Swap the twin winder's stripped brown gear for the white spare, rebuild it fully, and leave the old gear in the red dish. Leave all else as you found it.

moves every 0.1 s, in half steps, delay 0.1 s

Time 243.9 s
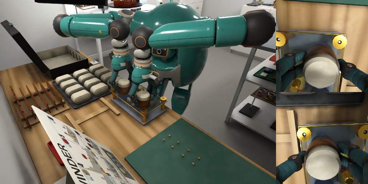C535 R485605407500600499575500566048t500467645i512532646m488533646e422552447 L504603383500600500423499436049t500533644i512467646m488467646e576535366

R500502500 L500502500
R500496500 L500496500
hold
R500496500
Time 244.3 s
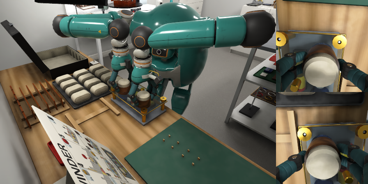C535 R485604407501600500575499566048t500467645i512533646m488533646e422552447 L504602383500600500423500436049t500533644i512467646m488467646e576535366

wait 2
R500498500t500522494i500483497m500483497 Lt500479494i500517496m500517496
R500500500t500499500i500499500m500499500 L500500500t500501500i500501500m500501500
Rt500498500i500501500m500501500 Lt500501500i500499500m500499500
Rt500498500i500502500m500502500 Lt500502500i500497500m500497500
Rt500498500i500503500m500503500 L500500500t500502500i500497500m500497500
Rt500493500i500508500m500507500 Lt500507500i500492500m500492500
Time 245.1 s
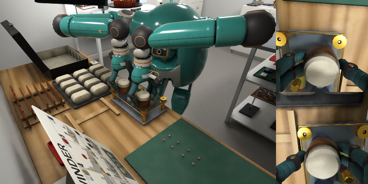C535 R485604407501600500575500566054t500464645i512535646m488536647e422552447 L504602383500600500423500436055t500536645i512464646m488464646e576535366

R500500500t500489500i500511500m500511500 Lt500511500i500491500m500491500
R500496500t500491500i500508500m500508500 L500496500t500509501
R500478500t500495500m500504500 L500478500t500505501
R501456501 L501456499
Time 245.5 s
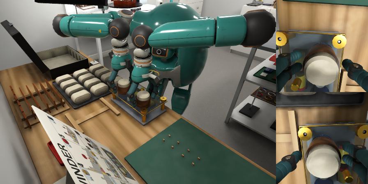C535 R485603407500600500575500566073t500455645i512544646m488545647e422551447 L504601383500600500423500436073t500546645i512456646m488456646e576535366

R501432504 L507436501e509464511
R506418511 L517424506
R517424537e506450508 L543430514e517476508
R529442565e503454511 L572448521e569472507
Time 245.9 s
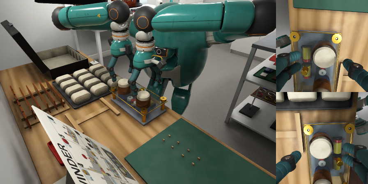C535 R486588409500600500575500566074t500454645i512545646m488545647e423544448 L507587384500600500423500436074t500546646i512455646m488455646e579528368

R537462585e500464514 L593470525
R542482592e501472510 L598484529
R539490586 L588492528501500499500
R533494575 L577494522
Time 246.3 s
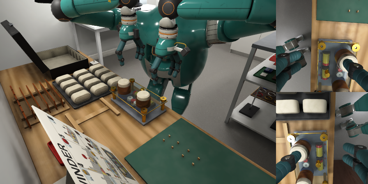C535 R494581427500600499575501566074t500454645i512545646m488545647e424536450 L526581389499600499423499436074t500546646i512455646m488455646e596524369

R524498558 L560496517
R519498541 L541496512
R510498521 L521498507
L507500501
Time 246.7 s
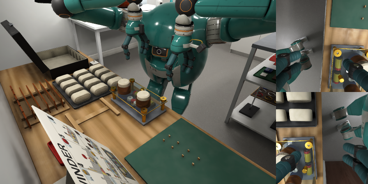C535 R499580438500600499575500566074t500454645i512545646m488545647e425532450 L538580393500600499423499436074t500546646i512455646m488455646e609524372

hold
hold
hold
hold
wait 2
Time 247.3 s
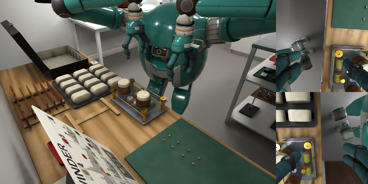C535 R499580438500600500575500566074t500454645i512545646m488545647e426532450 L538580393500600499423500436074t500546646i512455646m488455646e609524372

hold
L500500500501500501500
hold
hold
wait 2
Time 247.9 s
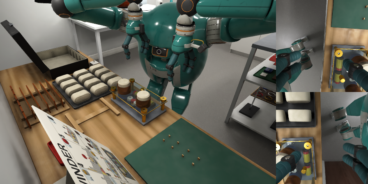C535 R499580438500600500575500566074t500454645i512545646m488545647e425532450 L538580393500600500423500436074t500546646i512455646m488455646e610524372

hold
hold
hold
hold
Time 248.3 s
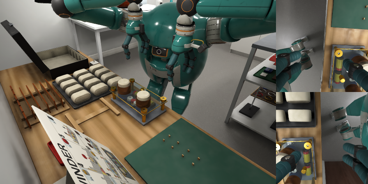C535 R499580438500600500575500566074t500454645i512545646m488545647e425532450 L538580393500600500423500436074t500546646i512455646m488455646e610524372

done
